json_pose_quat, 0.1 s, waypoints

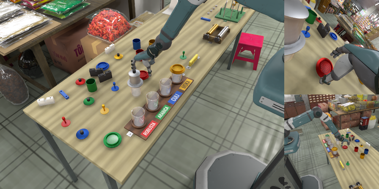R 689 105 38, 2 0 -100, 99 14 2, 85, tips 15 -3 124, 24 97 125, 7 97 126. Base. Camera 65 754 775, 49 -50 -71, -75 -66 -5
{"arm": {"position": [0.689, 0.105, 0.038], "rotation": [0.005, 0.656, 0.755, 0.006], "gripper": 0.085, "thumb": [0.015, -0.003, 0.124], "index": [0.024, 0.097, 0.125], "middle": [0.007, 0.097, 0.126]}, "base": [0.000, 0.000, 0.000]}

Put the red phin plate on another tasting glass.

{"arm": {"position": [0.689, 0.104, 0.027], "rotation": [0.004, 0.659, 0.752, 0.004]}}
